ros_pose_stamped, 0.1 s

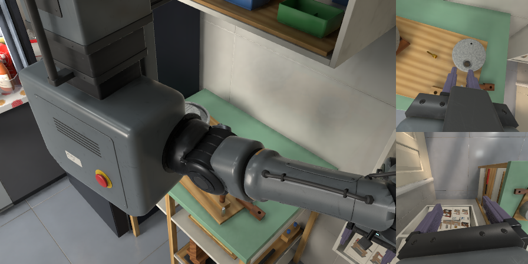R 283 -565 288, 0 0 -100, 0 100 0, 94. L 462 -84 191, 56 -6 -83, -17 -98 -5, 26. Base. Camera -355 -482 1125, 60 43 -67, 59 -81 1
right_pose: {position: {x: 0.2826, y: -0.5655, z: 0.2877}, orientation: {x: 0.000, y: -1.000, z: 0.000, w: 0.000}}
right_gripper: {position: 0.0940}
left_pose: {position: {x: 0.4620, y: -0.0836, z: 0.1910}, orientation: {x: 0.952, y: -0.089, z: 0.292, w: 0.002}}
left_gripper: {position: 0.0259}
base: {forward: 0.0000, left: 0.0000, turn_left: 0.000}

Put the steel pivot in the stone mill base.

right_pose: {position: {x: 0.2827, y: -0.5654, z: 0.2877}, orientation: {x: 0.000, y: -1.000, z: 0.000, w: 0.000}}
left_pose: {position: {x: 0.4128, y: -0.1024, z: 0.1792}, orientation: {x: 0.932, y: -0.164, z: 0.322, w: 0.040}}
